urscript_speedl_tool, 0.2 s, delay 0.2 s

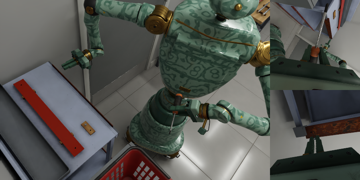R -251 915 759, -76 5 -64, 65 3 -76, 8. L 295 802 467, -75 60 29, -59 -80 12, 26. Base. Camera 1838, 12 81 57, 99 -14 0

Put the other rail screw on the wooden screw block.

speedl(in_tool([-0.047, 0.142, -0.016, 0.64, 0.24, 1.60]), a=5) # right
rq_move(255) # right
speedl(in_tool([0.000, 0.000, 0.000, 0.00, 0.00, 0.00]), a=5) # left
rq_move(255) # left
set_base([0.000, 0.000, 0.00])
